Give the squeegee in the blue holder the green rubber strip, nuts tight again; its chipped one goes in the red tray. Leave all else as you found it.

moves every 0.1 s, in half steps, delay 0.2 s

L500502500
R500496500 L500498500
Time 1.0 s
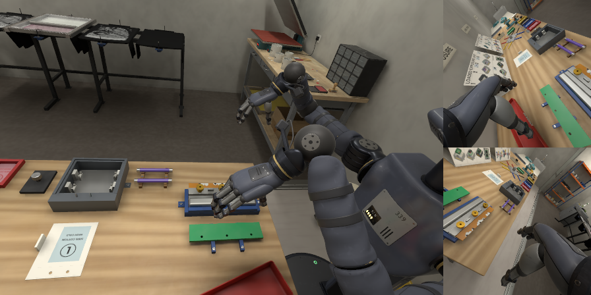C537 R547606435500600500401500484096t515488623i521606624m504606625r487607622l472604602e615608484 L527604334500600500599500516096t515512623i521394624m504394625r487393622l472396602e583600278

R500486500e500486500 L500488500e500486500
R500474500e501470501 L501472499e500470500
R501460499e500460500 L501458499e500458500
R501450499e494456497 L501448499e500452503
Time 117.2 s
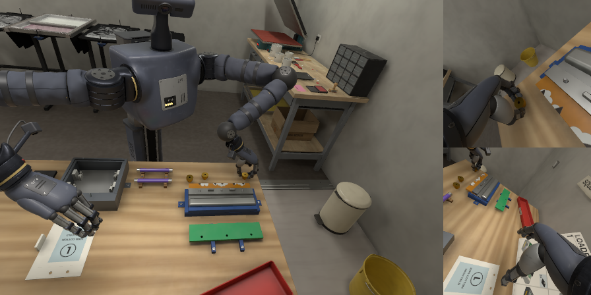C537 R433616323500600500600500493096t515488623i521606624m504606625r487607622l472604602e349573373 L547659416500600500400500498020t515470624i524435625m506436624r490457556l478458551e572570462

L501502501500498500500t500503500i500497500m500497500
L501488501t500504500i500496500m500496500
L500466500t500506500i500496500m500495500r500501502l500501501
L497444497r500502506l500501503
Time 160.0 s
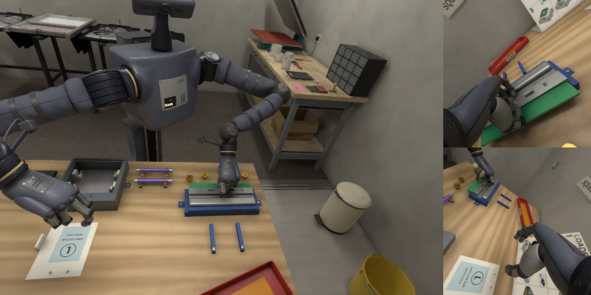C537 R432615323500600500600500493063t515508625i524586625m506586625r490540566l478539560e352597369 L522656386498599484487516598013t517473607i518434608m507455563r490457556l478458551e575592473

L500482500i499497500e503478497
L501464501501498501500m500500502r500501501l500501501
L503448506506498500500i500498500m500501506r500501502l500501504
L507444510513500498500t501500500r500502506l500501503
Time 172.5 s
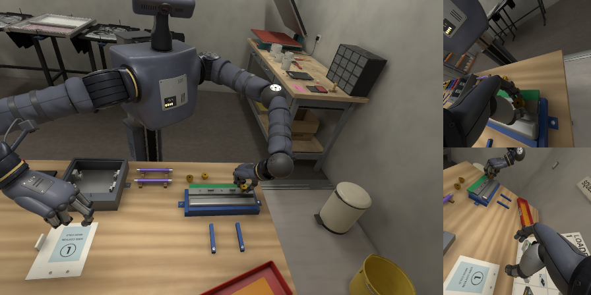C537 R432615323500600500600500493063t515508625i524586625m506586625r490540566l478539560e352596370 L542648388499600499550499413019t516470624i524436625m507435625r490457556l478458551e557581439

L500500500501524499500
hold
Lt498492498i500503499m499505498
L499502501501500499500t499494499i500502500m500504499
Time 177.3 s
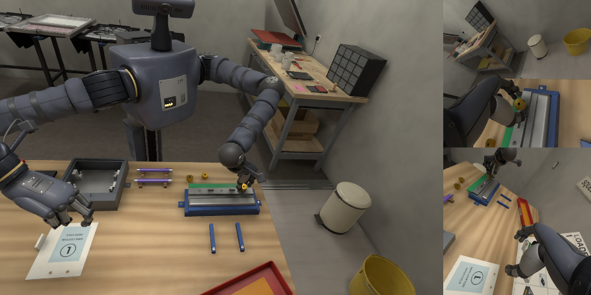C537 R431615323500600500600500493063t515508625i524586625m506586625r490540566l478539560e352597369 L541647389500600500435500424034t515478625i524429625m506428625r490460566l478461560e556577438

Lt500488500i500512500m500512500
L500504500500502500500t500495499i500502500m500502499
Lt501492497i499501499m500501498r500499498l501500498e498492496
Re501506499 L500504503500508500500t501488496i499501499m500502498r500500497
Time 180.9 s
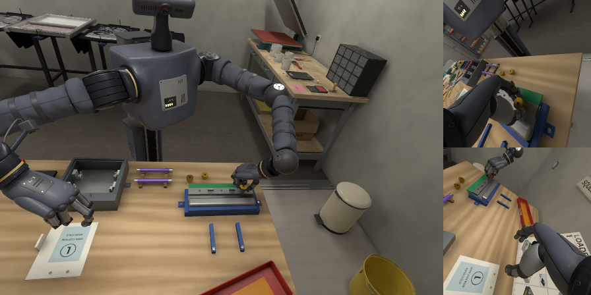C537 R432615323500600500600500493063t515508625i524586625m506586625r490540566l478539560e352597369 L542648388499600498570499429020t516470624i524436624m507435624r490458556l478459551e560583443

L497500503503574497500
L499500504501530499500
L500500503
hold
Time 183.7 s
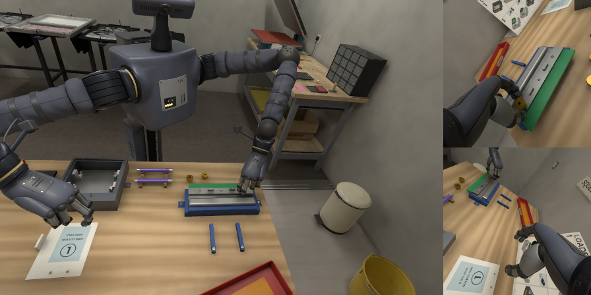C537 R432615323500600500600500493063t515508625i524586625m506586625r490540566l478539560e352597369 L542647389501600500530500595034t515478624i524429625m507429625r490460566l479461559e571552472

L499502499499468501500
L501502501501454501500e531568529
L501502501503432500500
L503500500499412499500
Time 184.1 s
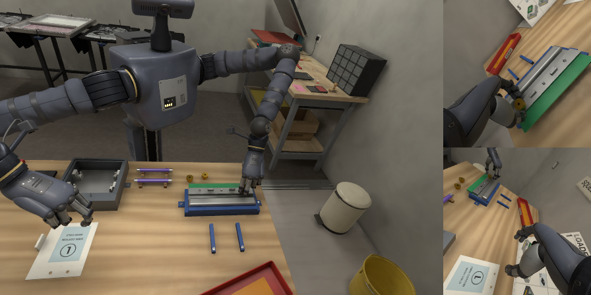C537 R431615323500600500600500493063t515508625i524586625m506586625r490540566l478539560e352597369 L541647389500600500509500600034t515478624i524429625m507429625r490460566l479461559e571553473

L500500497499400499500e494540453
L498500496499390499500
L500502497500386500500e469518410
L500502500500386500500
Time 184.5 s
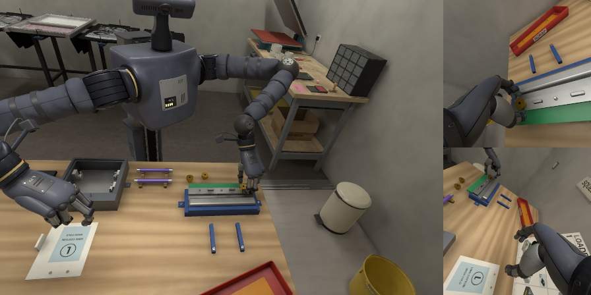C537 R432615323500600500600500493063t515508625i524586625m506586625r490540566l478539560e352597369 L542647389500600500438500579034t515478624i524429625m507429625r490460566l479461559e573567467

L499502501501386499500e456524409
L499504501503386500500e451522412
L497504500503384500500e451522424
L497502500501384501500
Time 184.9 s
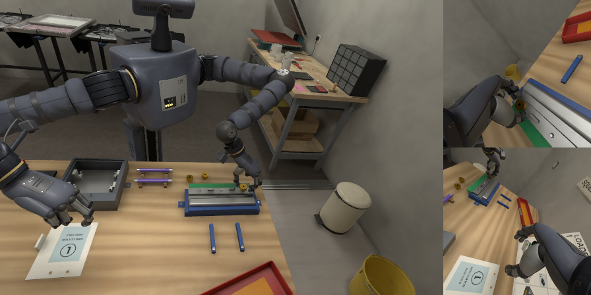C537 R432615323500600500600500493063t515508625i524586625m506586625r490540566l478539560e352597369 L542647389500600499400500507034t515478624i524429625m507429625r490460566l479461559e565572449

L499504501501386501500e457514446
L501502501501394501500e459478456
L500500500500434500500e477490475
L499500499500476500500e498528496
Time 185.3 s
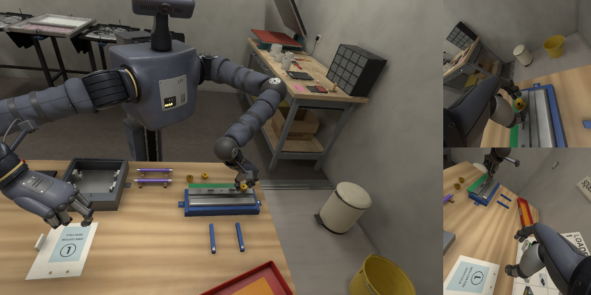C537 R432615323500600500600500493063t515508625i524586625m506586625r490540566l478539560e352597369 L542647389500600500427500432034t515478624i524429625m507429625r490460566l479461559e556574438

Le512550508
L501502501500500500500t500498500i500501500m500502500e509554508
Re499496501 L501504501t500490500i500509500m500510500
L500506500500502500500t500489500i500510500m500511500
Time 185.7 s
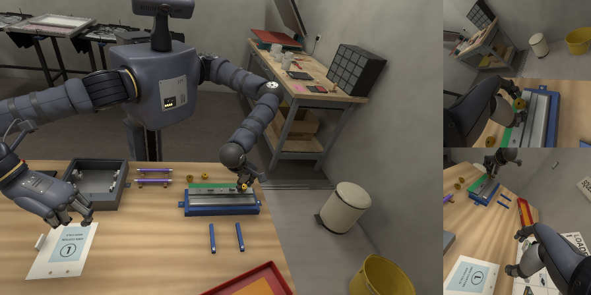C537 R432615323500600500600500493063t515508625i524586625m506586625r490540566l478539560e352597369 L542647389500600500435500424034t515478624i524429625m507429625r490460566l479461559e557579438

Lt500499500i499500500m500499500
L499504501500502500500t500497499i499497500m499498499r500500499l500500499
L501504501500536500500t500491497i499499499m499501498r500500497l500500497
L501504501500582500500t501489497i500503499m500504498e518468519
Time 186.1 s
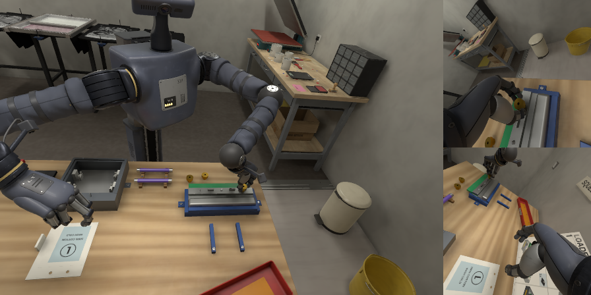C537 R431615323500600500600500493063t515508625i524586625m506586625r490540566l478539560e352596369 L542648389500600500435500424024t515473625i523435625m507434625r490460566l479461559e557582439

L500502503500608500500t501489497r500500497l501500497
L502500504499614499500i500503499r500500497
L503500503499616499500t499489497i499505499m500506499r500500497l501499498e540454560
L504500501500616500500r500500497l500500498
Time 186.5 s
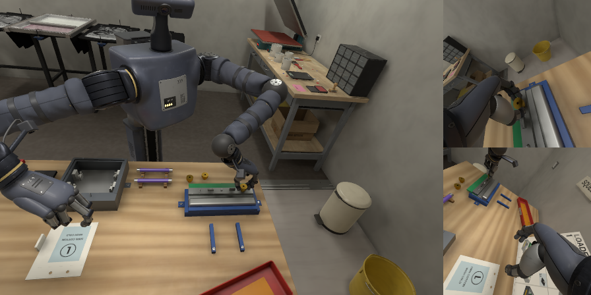C537 R431615323501600500600499493063t515508625i524586625m506586625r490540566l478539560e352597369 L541648389500600500401500483021t517471624i523434625m506434624r490460562l479461556e562576445

L503500500500616500500r500500497l500500498e543464582
L501500501500616500500l500500498
L501500501500616500500i500504499r500499498l500499498e538476594
L501500501499614501500
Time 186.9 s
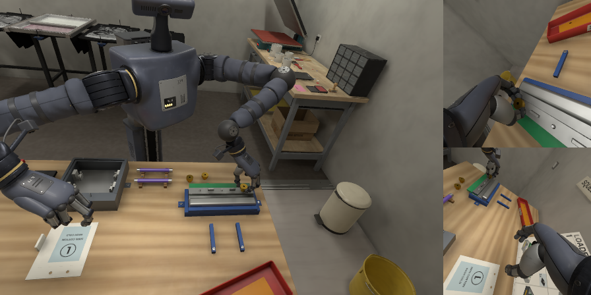C537 R431615323500600500600500493063t515508625i524586625m506586625r490540566l478539560e352597369 L542648389500600501422499562021t517471624i523435625m506435625r491460559l479460553e571569461

L501500501497606500500e518470572
L501502501497596500500t498488497r499499499l500499499
L500502500500584500500
L501500499499564501500
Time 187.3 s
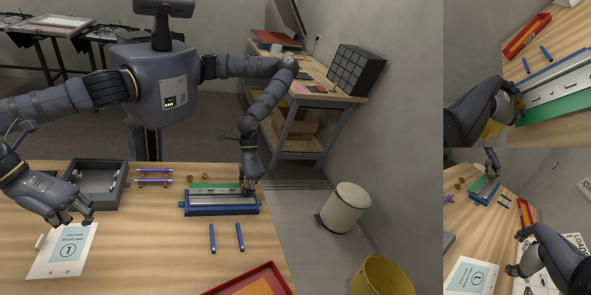C537 R432615323500600500600500493063t515508625i524586625m506586625r490540566l478539560e352597369 L542648389500600501487500599020t517471624i524435625m506435625r490459557l479459552e575562475

L501500499499546501500r500499499
L503500497499536501500e485470483
L503500497499536499500
L501500499499536499500
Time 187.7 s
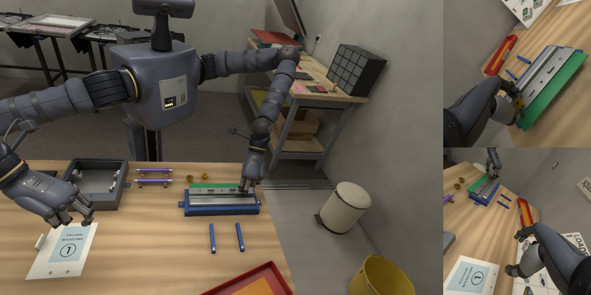C537 R432615323500600500600500493063t515508625i524586625m506586625r490540566l478539560e352597369 L542648389500600500525500597021t516471624i523435625m506435625r490458556l478458551e571553472

L501500499500538500500
L501500499501548501500
L501500499500562500500
L500500500499570501500
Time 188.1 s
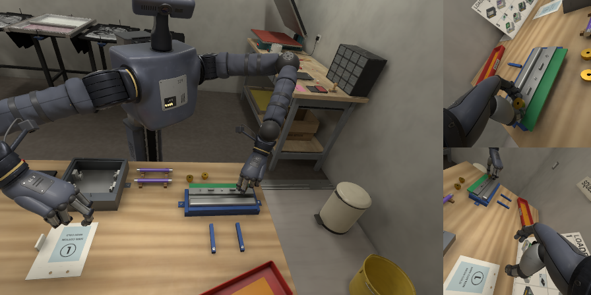C537 R432615323500600500600500493063t515508625i524586625m506586625r490540566l478539560e352597369 L542648389500600500552499586021t516471624i524435625m506435625r490458556l478458551e576566477

L500500500500584500500e496564466
L499500499500602500500
L499500499500612500500e474536417
L499500499501616501500
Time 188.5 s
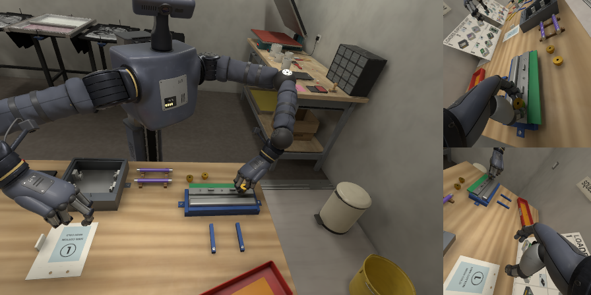C537 R432615323500600500600500493063t515508625i524586625m506586625r490540566l478539560e352597369 L542648389501600500587499550021t516471624i524435625m506435625r490458556l478458551e577578475

L499500499501616499500e453512398
L497500500501616499500
L499500501501616499500t500487497i499506499m500507498r500499499e444496411
L499500501503616500500
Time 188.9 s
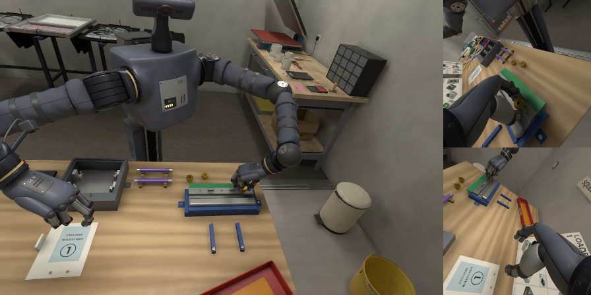C537 R432615323500600500600500493063t515508625i524586625m506586625r490540566l478539560e352597369 L542648389500600499592499460020t516471624i524435625m506435625r490458556l478458551e567584452

L499500501501616499500e449484435
L499500501503616497500
L500500503503588497500
L500500503503542497500
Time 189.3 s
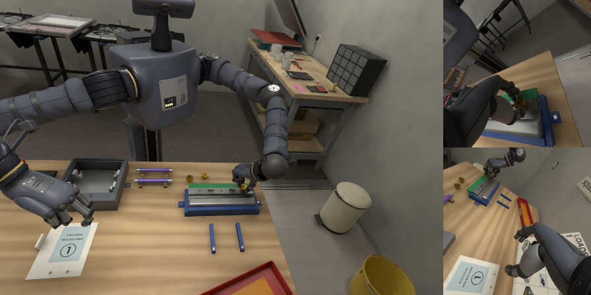C537 R432615323500600500600500493063t515508625i524586625m506586625r490540566l478539560e352597369 L542648388499600499532499405020t516471624i523435625m506436625r490457556l478458551e557581438

hold
Lt498491497i500504499m500504498
hold
hold
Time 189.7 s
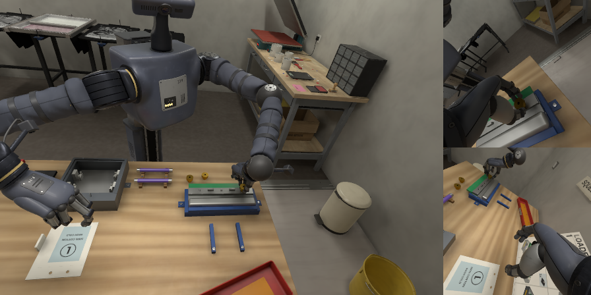C537 R432615323500600500600500493063t515508625i524586625m506586625r490540566l478539560e352597369 L542648389500600500514500401020t516471624i524435625m506436625r490457556l478458551e555581437

L501500501500500500500t500493498i499502499m500503499
Lt500498500i500501500m500501500
L501498501t500501500i500499500m500499500
L501496501500492500500t500502500i500498500m500498500
L500498500500452500500t500503500i500496500m500497500e510500512
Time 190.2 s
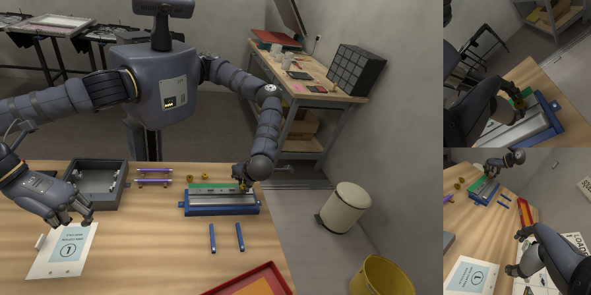C537 R432615323500600500600500493063t515508625i524586625m506586625r490540566l478539560e352597369 L542648389500600500514500401022t516473624i524435625m506435625r490457556l478458551e555581437

L500500500500412500500t500504500i500495500m500495500r500500501
L501502501500390500500t500504500m500495500r500501502l501502503
L501502501499386501500r500502506l500502505e551514565
L501502501499386501500i500499500r500501504l500501504
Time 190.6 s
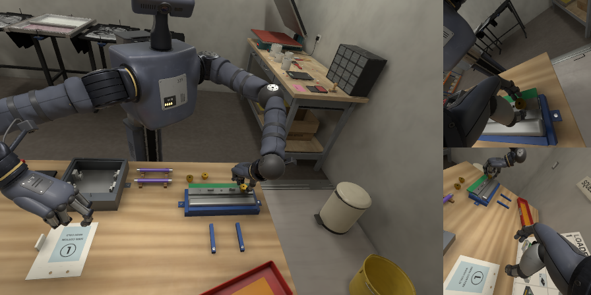C537 R432615323500600500600500493063t515508625i524586625m506586625r490540566l478539560e352596370 L542647389500600500554500416030t515476624i524430625m506431625r490457556l478459551e557581439

L501500501500386500500r500503504l500501502e555496588
L499500501500386500500r500502504l500500502
L499500501499386501500e547484602
L499500501497384500500
